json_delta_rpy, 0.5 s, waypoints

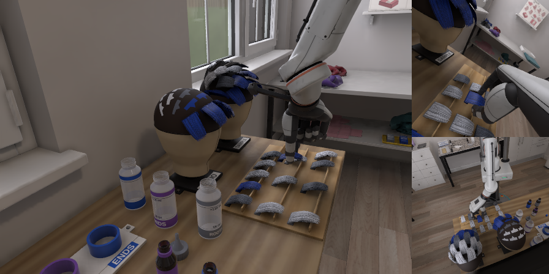R 536 -167 77, 6 1 -100, 27 -96 1, 17, tips 21 39 176, 21 92 178, 9 61 98, -14 57 88, -30 57 79. Base. Camera 189 511 449, 66 -64 -39, -71 -70 -4

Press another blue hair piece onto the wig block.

{"arm": {"position": {"x": 17.8, "y": 37.4, "z": 109.2}, "rotation": {"roll": 3.8, "pitch": -12.4, "yaw": -0.5}, "grip": 0.02, "thumb": {"thumb_x": 0.9, "thumb_y": 12.2, "thumb_z": -2.7}, "index": {"index_x": 1.3, "index_y": -12.0, "index_z": -2.9}, "middle": {"middle_x": 0.1, "middle_y": 1.0, "middle_z": -8.0}, "ring": {"ring_x": -0.8, "ring_y": 1.8, "ring_z": -7.7}, "little": {"little_x": -0.5, "little_y": 1.9, "little_z": -6.0}}, "base": {"forward": 0.1, "left": 0.1, "turn_left": 0.0}}
